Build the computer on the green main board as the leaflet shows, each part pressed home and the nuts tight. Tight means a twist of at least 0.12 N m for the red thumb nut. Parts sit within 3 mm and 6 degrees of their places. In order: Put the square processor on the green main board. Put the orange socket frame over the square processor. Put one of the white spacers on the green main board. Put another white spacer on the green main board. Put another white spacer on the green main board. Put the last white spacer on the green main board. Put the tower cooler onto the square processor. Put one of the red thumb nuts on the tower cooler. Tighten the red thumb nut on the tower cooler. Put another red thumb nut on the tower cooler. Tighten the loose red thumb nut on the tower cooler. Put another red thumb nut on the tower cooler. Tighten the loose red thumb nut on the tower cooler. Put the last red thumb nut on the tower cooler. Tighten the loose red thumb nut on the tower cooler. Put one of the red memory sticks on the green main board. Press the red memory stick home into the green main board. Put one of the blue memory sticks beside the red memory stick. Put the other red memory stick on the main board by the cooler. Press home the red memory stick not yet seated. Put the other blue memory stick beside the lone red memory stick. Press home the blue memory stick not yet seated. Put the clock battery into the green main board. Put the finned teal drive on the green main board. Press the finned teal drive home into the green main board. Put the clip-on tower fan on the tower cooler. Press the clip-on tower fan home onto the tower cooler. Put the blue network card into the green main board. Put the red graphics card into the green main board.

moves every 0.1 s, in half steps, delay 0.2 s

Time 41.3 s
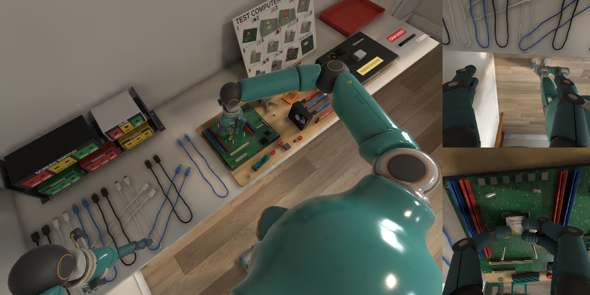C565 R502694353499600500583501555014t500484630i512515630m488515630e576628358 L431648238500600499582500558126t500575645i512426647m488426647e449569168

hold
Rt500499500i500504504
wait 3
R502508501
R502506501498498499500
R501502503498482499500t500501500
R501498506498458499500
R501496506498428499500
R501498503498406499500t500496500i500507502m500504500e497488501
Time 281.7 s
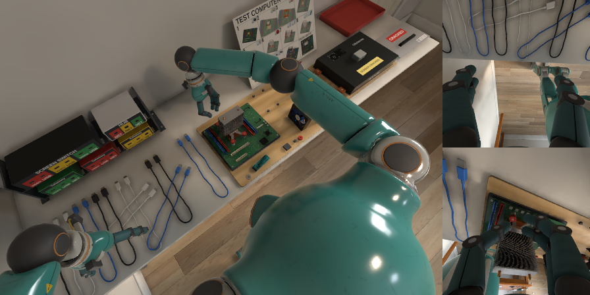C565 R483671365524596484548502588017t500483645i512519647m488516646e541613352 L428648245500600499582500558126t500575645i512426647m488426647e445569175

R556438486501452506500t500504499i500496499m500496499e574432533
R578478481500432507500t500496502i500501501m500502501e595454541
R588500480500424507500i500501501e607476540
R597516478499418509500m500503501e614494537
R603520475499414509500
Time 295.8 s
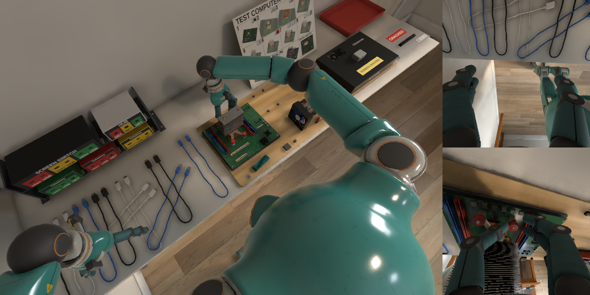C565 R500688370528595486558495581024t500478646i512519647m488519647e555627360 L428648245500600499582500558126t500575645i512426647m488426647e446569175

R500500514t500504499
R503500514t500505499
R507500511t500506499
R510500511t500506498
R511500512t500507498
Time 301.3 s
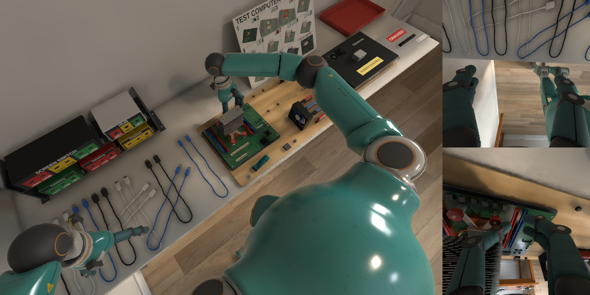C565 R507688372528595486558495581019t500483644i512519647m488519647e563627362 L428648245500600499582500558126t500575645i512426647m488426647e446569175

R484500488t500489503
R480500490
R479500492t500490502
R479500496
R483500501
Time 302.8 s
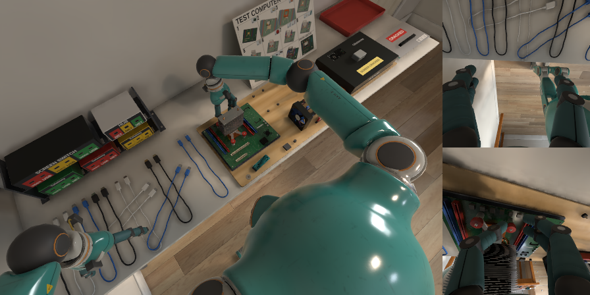C565 R499688371527595485558496581025t500477646i512519647m488519647e555627359 L428648245500600499582500558126t500575645i512426647m488426647e446569175

R509502513
R511500509t500507498e507492504
R515500507
R515500507
R515500502t500502499
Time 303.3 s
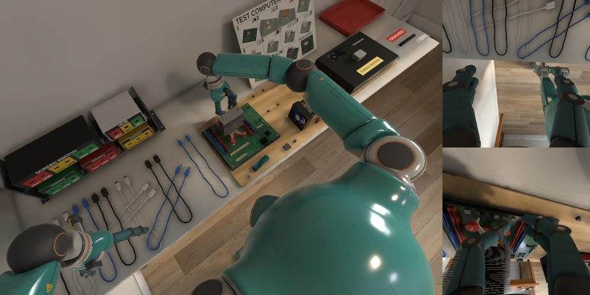C565 R500689375527595486558496581020t500482645i512519647m488519647e555626360 L428648245500600499582500558126t500575645i512426647m488426647e446569175

R513500499t500499500
R513500499t500497501
R512502500t500495502
R511502498t500495502
R509502494t500495501
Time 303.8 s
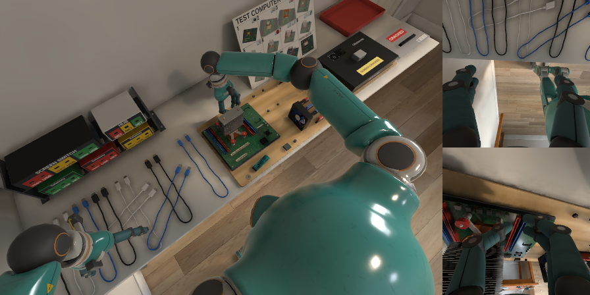C565 R504688375528595486558495581018t500484644i512519647m488519647e559626361 L428648245500600499582500558126t500575645i512426647m488426647e446569175

R509502489t500495501
R508502488t500494502
R506502487t500493502
R504502486t500492502
R500500486
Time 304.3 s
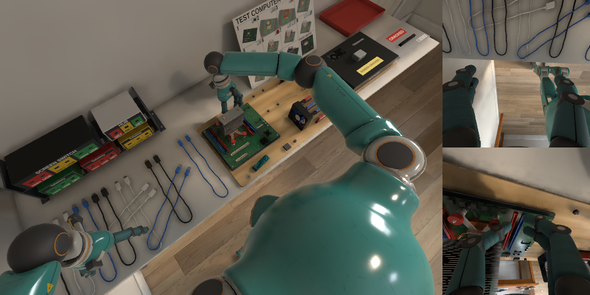C565 R506688374527595486559495581019t500483644i512519647m488519647e562626362 L428648245500600499582500558126t500575645i512426647m488426647e446569175

R492498486t500491502
R490498486
R488498485t500490503
R485498486
R482498487t500489503
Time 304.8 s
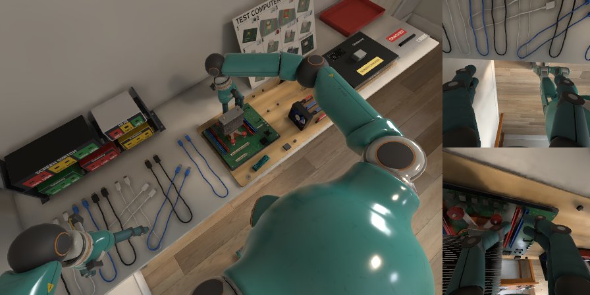C565 R507688372528595486559495581019t500483644i512519647m488519647e563626362 L428648245500600499582500558126t500575645i512426647m488426647e446569175

R480498490t500489503
R480500494t500490502
R481500500
R486502503t500498500
R489502502t500504499
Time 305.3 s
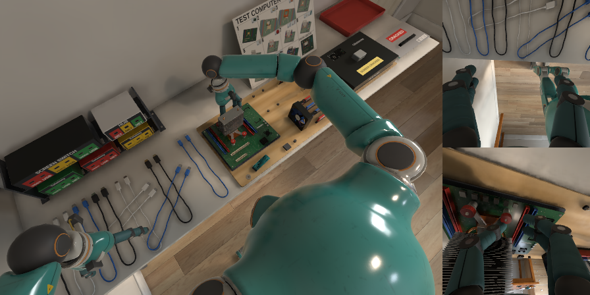C565 R503687369528595485558496581029t500473647i512519647m488519647e559626361 L428648245500600499582500558126t500575645i512426647m488426647e446569175

R492502502t500507499
R494502501t500507499
Rt500506499
Rt500506498
Rt500506498
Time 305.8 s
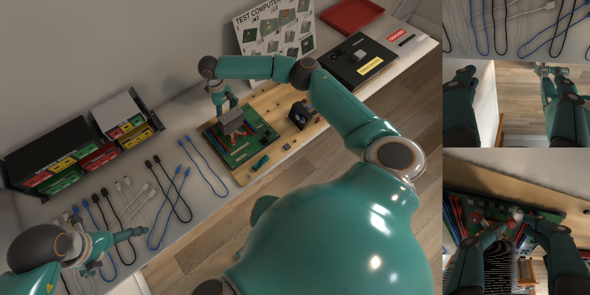C565 R501688369528595485558496581026t500476647i512519647m488519647e557626360 L428648245500600499582500558126t500575645i512426647m488426647e446569175

Rt500506498
R497502508t500507498
R494504510
R494504513t500508498
R499504513
R499502516t500508498
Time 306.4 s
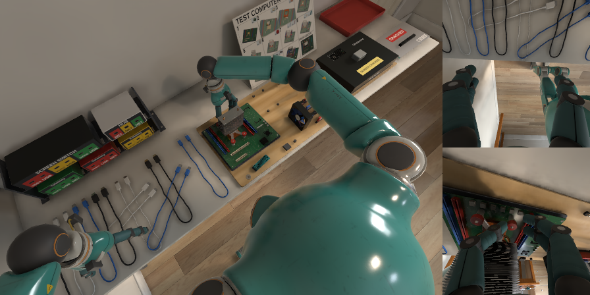C565 R500688370527595485558496581024t500478646i512519647m488519647e555627360 L428648245500600499582500558126t500575645i512426647m488426647e446569175

R502500515t500508497
R506500516
R510500514
R513500513
R514502511
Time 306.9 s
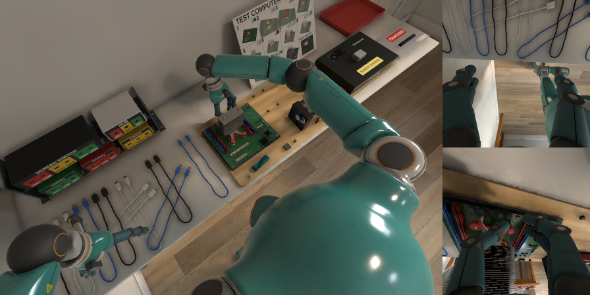C565 R499689373527595485558496581021t500481645i512519647m488519647e554627359 L428648245500600499582500558126t500575645i512426647m488426647e446569175

R516500508
R519500503t500504499
R517500499t500501500
R515502498t500499501
R513500499t500496502
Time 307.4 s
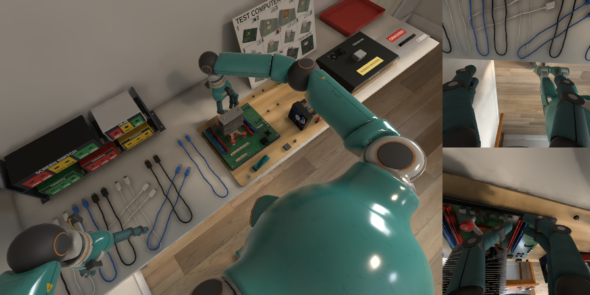C565 R502689375527595486559495581016t500486643i512519647m488519647e557627361 L428648245500600499582500558126t500575645i512426647m488426647e446569175

R510500495t500495502
R509500494t500495502
R510502492t500494502
R508502491t500493502
R503500488t500493502
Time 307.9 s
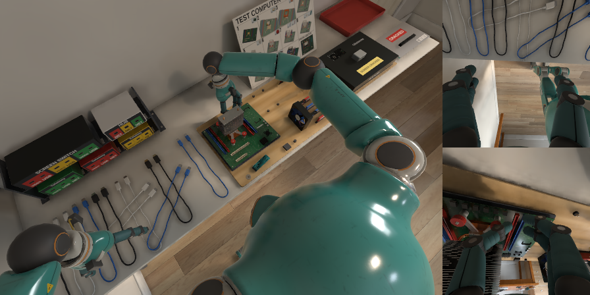C565 R505689374527595486558495581017t500485644i512519647m488519647e561627362 L428648245500600499582500558126t500575645i512426647m488426647e446569175

R500500486t500492502
R496498483t500491502
R494498484
R491498485t500490502
R487498487t500489502e490492496
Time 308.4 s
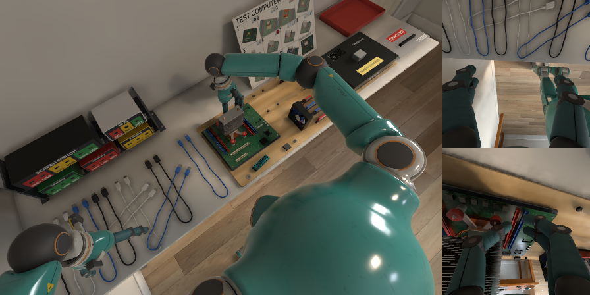C565 R507688372528595486558495581018t500484645i512519647m488519647e563627362 L428648245500600499582500558126t500575645i512426647m488426647e446569175

R483498489t500488503
R482498491t500488503
R479500492t500487503
R477500495
R500500500500500500500t500487503
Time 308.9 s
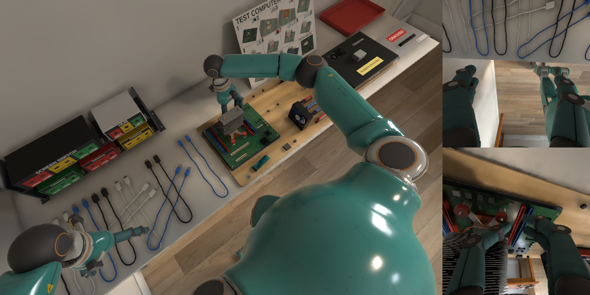C565 R506688370528595485558495581019t500483645i512519647m488519647e561626362 L428648245500600499582500558126t500575645i512426647m488426647e445569175

R501500498t500486503
R498502499t500488502
Rt500496501
Rt500499500
R500502500t500502500
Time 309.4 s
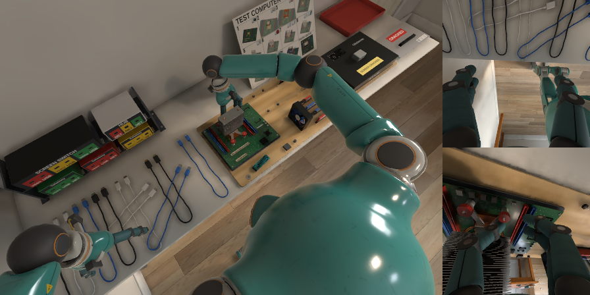C565 R505687369529595485558495581031t500471647i512519647m488519647e561626362 L428648245501600499582500558126t500575645i512426647m488426647e445569175

R499502497502500501500t500504500
R495498490t500506499
R492492486t500507499
R493482489t500506499
R495476497498500503500t500504499
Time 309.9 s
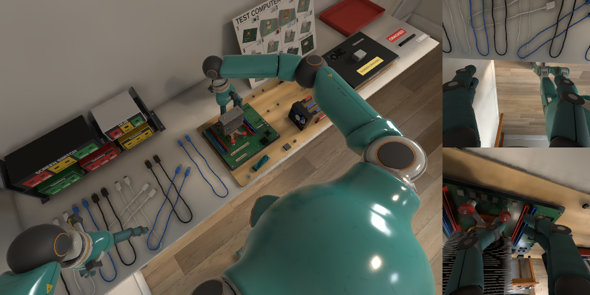C565 R505687368528595486558495581028t500474647i512519647m488519647e561626362 L428648245500600499582500558126t500575645i512426647m488426647e445569175

R482490505490494512500
R467508510482488521500
R474520507485490516500
R489520502
R500520500
